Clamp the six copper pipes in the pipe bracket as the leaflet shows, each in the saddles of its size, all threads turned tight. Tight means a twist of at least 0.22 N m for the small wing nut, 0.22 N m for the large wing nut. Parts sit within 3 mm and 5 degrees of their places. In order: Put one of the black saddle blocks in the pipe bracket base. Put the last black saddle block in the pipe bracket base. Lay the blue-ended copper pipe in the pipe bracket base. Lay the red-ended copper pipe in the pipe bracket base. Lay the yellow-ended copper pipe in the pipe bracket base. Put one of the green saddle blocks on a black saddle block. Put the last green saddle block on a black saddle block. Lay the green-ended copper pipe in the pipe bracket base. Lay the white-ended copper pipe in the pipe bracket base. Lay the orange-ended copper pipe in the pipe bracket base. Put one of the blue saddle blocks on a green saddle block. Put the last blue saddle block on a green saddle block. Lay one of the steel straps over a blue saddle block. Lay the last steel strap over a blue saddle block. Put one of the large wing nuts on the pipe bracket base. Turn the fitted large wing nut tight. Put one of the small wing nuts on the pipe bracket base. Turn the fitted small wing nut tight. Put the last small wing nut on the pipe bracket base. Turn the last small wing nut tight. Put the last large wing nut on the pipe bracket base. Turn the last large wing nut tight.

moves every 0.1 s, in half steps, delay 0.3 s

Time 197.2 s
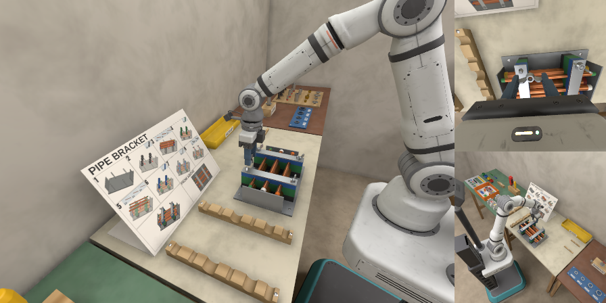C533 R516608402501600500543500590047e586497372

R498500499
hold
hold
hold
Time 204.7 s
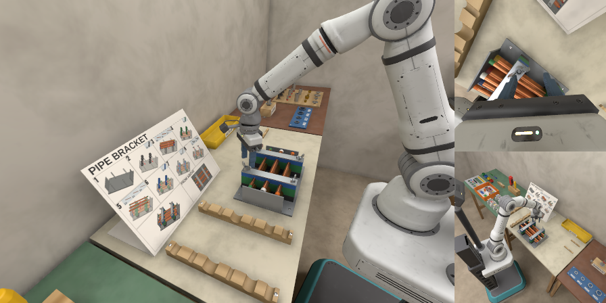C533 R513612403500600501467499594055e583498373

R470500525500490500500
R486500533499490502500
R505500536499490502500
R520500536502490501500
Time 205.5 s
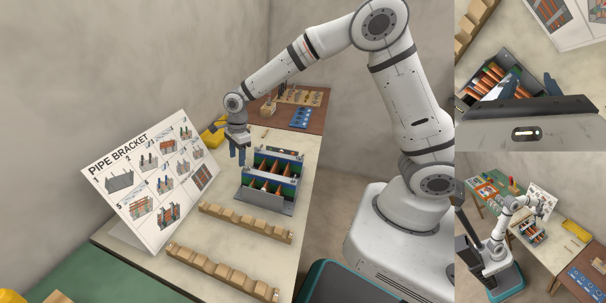C533 R504612408500600500454500589057e577503377

R520500472500490500500
R508500464501490498500
R493500460501488498500
R484500461498490499490
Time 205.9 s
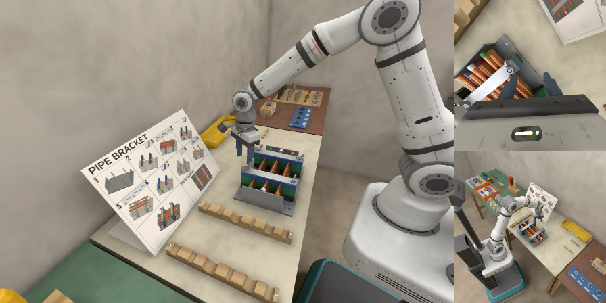C533 R511612409499600500448500585055e581500376

R491502470498494499500
R501504477500496500472
R509504482500492500500
R507504488500486500500
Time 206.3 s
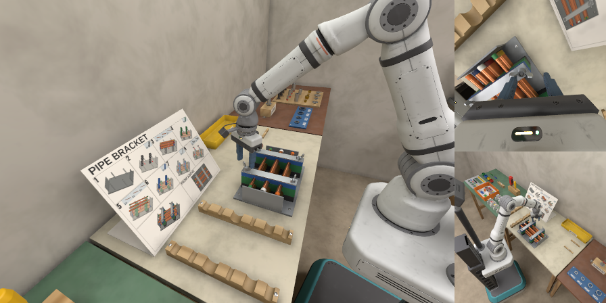C533 R511612402500600500442500581056e581499373

R503502493
hold
hold
hold
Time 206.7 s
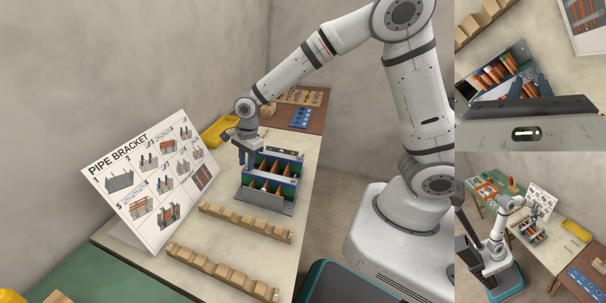C533 R512613398500600500439500579032e582499372

R500500500499538502500
R500500500499578502500
R500500500500600500500
R500500500498598499500
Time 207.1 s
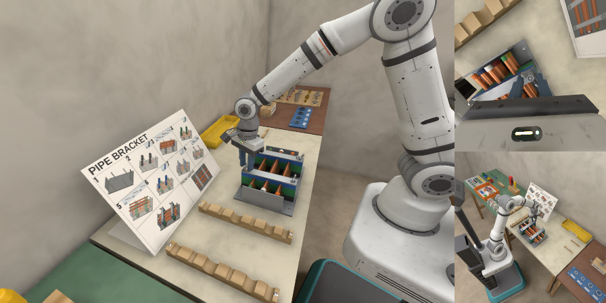C533 R512613398500600500437500578028e582499371

R500500500500582500500
R500500500500564500500
R500500500500544500500
R500498500499532502500
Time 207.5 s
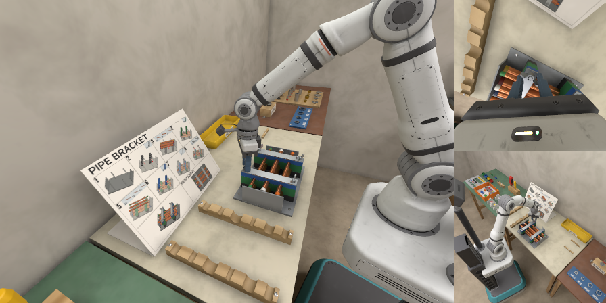C533 R512613398500600500497500600029e582499371

R500498500499518502500
hold
R500500500500504500500
hold
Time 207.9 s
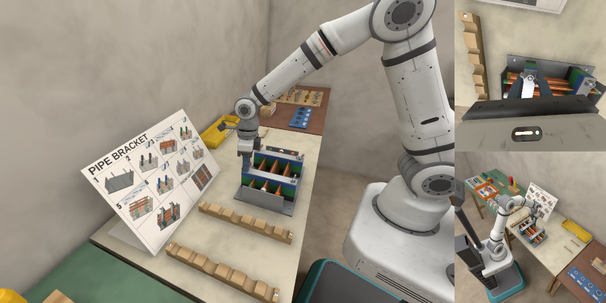C533 R512613398500600500524500597030e582499371

hold
R500500500500490500505
R500500500500476500500
R502500501500478500500
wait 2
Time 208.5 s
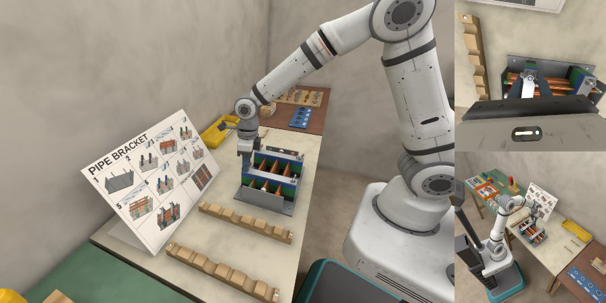C533 R512613398500600500522500598029e582499372

hold
hold
hold
R500480500500500500503
R501460498500500500513
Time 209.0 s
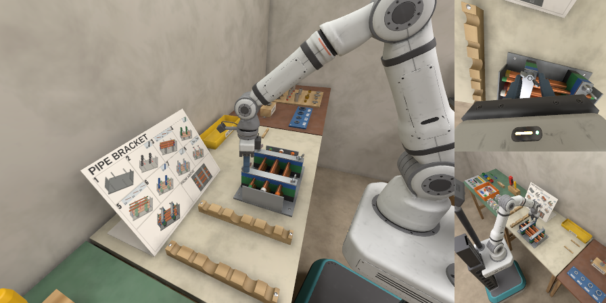C533 R512613398500600500512500599035e582499372

R508434497
R516418493500500500524
R532408490
R546408482500500500527
R554418479
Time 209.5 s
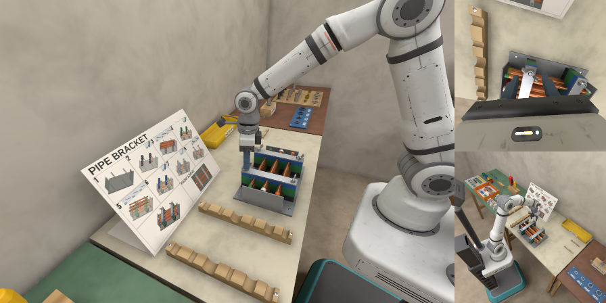C533 R512606398500600500512500599048e586496370

R551428480500500500515
R538448485
R525466491
R510484496
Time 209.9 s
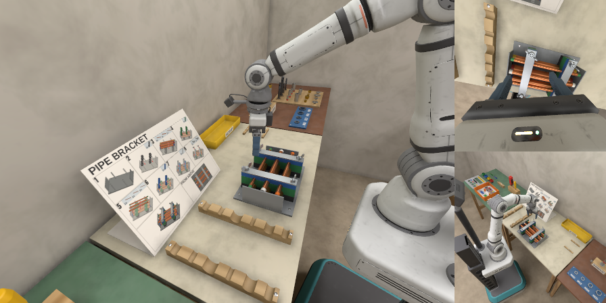C533 R520588395499600500512500599083e600490365

hold
hold
hold
hold
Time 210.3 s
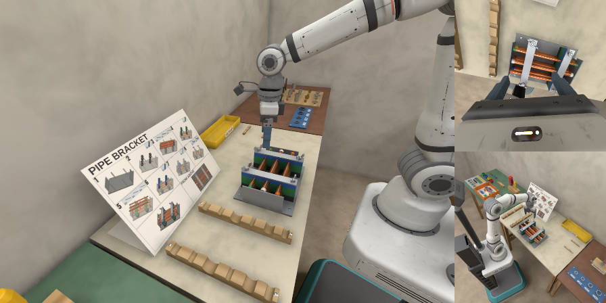C533 R526581392499600500512500599090e608488362

hold
hold
hold
hold
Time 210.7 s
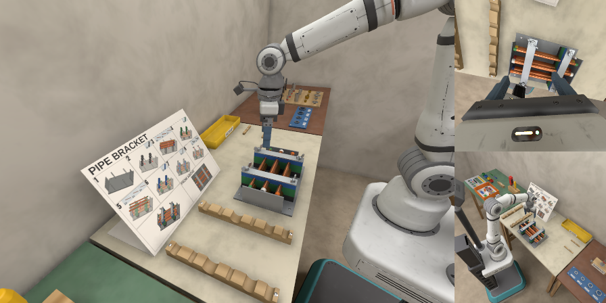C533 R526581392500600500512500599090e608488362

hold
hold
hold
hold
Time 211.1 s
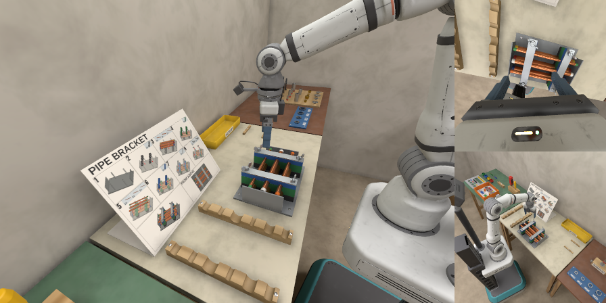C533 R526581392500600500512500599090e608488362

done
